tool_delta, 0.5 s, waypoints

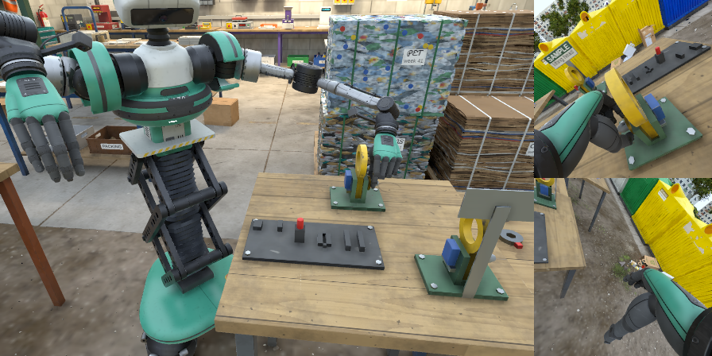R -340 235 502, 0 100 0, 62 0 -79, 96, tips 15 -12 123, 21 106 124, 4 106 125, -13 107 122, -28 104 102. L 294 468 817, -16 97 -15, 12 17 98, 18, tips 15 -23 124, 15 -69 126, 7 -43 74, -10 -41 66, -21 -39 60. Base. Camera 537, -1 49 87, 100 1 0

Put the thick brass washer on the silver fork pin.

R500500500 L504501501500500500491t500494499i500507499m500500496r500500496l501500496 B500500500
